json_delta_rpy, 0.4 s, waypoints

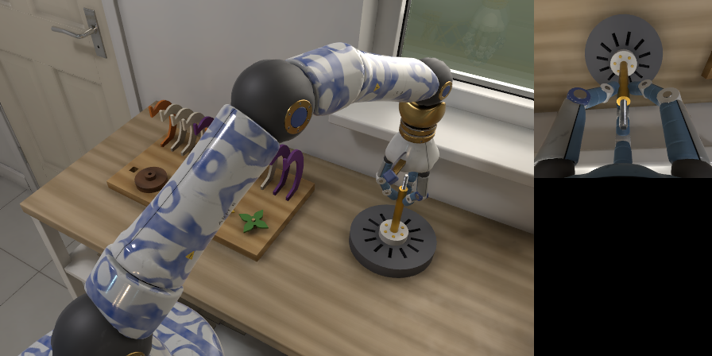R 616 -189 147, 2 -1 -100, 57 82 0, 9, tips 0 -14 147, 13 9 146, -8 4 146. Base. Camera -86 -327 816, 62 39 -68, 52 -85 -2

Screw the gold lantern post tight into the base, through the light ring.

{"arm": {"position": {"x": 0.7, "y": 2.7, "z": 0.0}, "rotation": {"roll": 0.6, "pitch": 0.1, "yaw": -50.5}, "grip": 0.00, "thumb": {"thumb_x": 0.0, "thumb_y": 16.0, "thumb_z": -8.0}, "index": {"index_x": -12.5, "index_y": -10.6, "index_z": -7.9}, "middle": {"middle_x": 13.9, "middle_y": -8.8, "middle_z": -9.4}}, "base": {"forward": -0.1, "left": 0.1, "turn_left": 0.0}}
